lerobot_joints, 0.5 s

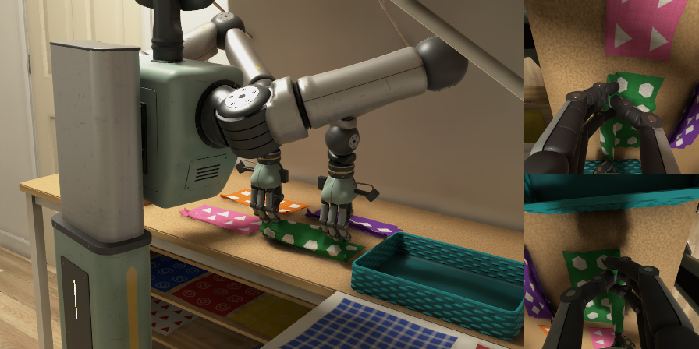R joints 119 44 -125 136 -65 0 -15, 395 -201 850, 8 1 -100, -98 -20 -8, 0, tips 0 -5 143, 23 0 144, 0 12 148, -23 2 145. L joints 114 3 -111 126 -64 5 41, 350 -10 849, 8 2 -100, 98 19 9, 0, tips 0 6 144, 23 1 144, 0 -11 148, -23 1 144. Torso joints 646. Base. Camera -648 -1022 1373, 66 69 -28, 73 -69 3
{"right_j1.pos": 118.9, "right_j2.pos": 43.7, "right_j3.pos": -125.2, "right_j4.pos": 136.1, "right_j5.pos": -64.6, "right_j6.pos": -0.1, "right_j7.pos": -14.6, "right_grip.pos": 0, "right_thumb_x.pos": 0.0, "right_thumb_y.pos": -5.3, "right_thumb_z.pos": 142.9, "right_index_x.pos": 23.0, "right_index_y.pos": 0.3, "right_index_z.pos": 144.0, "right_middle_x.pos": 0.0, "right_middle_y.pos": 11.7, "right_middle_z.pos": 147.7, "right_ring_x.pos": -23.0, "right_ring_y.pos": 2.0, "right_ring_z.pos": 144.7, "left_j1.pos": 114.1, "left_j2.pos": 3.1, "left_j3.pos": -111.4, "left_j4.pos": 125.6, "left_j5.pos": -63.6, "left_j6.pos": 4.8, "left_j7.pos": 40.9, "left_grip.pos": 0, "left_thumb_x.pos": 0.0, "left_thumb_y.pos": 6.2, "left_thumb_z.pos": 143.8, "left_index_x.pos": 23.0, "left_index_y.pos": 1.5, "left_index_z.pos": 143.9, "left_middle_x.pos": 0.0, "left_middle_y.pos": -10.7, "left_middle_z.pos": 148.3, "left_ring_x.pos": -23.0, "left_ring_y.pos": 0.9, "left_ring_z.pos": 144.3, "t1.pos": 646.1, "forward.pos": 0.0, "left.pos": 0.0, "turn_left.pos": 0.0}

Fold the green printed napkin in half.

{"right_j1.pos": 117.3, "right_j2.pos": 42.5, "right_j3.pos": -125.2, "right_j4.pos": 131.7, "right_j5.pos": -63.2, "right_j6.pos": -1.8, "right_j7.pos": -18.1, "right_grip.pos": 0, "right_thumb_x.pos": 0.0, "right_thumb_y.pos": 2.3, "right_thumb_z.pos": 139.3, "right_index_x.pos": 23.0, "right_index_y.pos": 0.2, "right_index_z.pos": 144.1, "right_middle_x.pos": 0.0, "right_middle_y.pos": 1.5, "right_middle_z.pos": 144.1, "right_ring_x.pos": -23.0, "right_ring_y.pos": 1.2, "right_ring_z.pos": 144.0, "left_j1.pos": 114.0, "left_j2.pos": 3.5, "left_j3.pos": -113.7, "left_j4.pos": 122.8, "left_j5.pos": -63.5, "left_j6.pos": 3.5, "left_j7.pos": 38.1, "left_grip.pos": 0, "left_thumb_x.pos": 0.0, "left_thumb_y.pos": -2.9, "left_thumb_z.pos": 139.2, "left_index_x.pos": 23.0, "left_index_y.pos": 0.9, "left_index_z.pos": 143.8, "left_middle_x.pos": 0.0, "left_middle_y.pos": 1.6, "left_middle_z.pos": 143.2, "left_ring_x.pos": -23.0, "left_ring_y.pos": 0.5, "left_ring_z.pos": 144.2, "t1.pos": 645.7, "forward.pos": 0.2, "left.pos": 0.0, "turn_left.pos": 0.0}
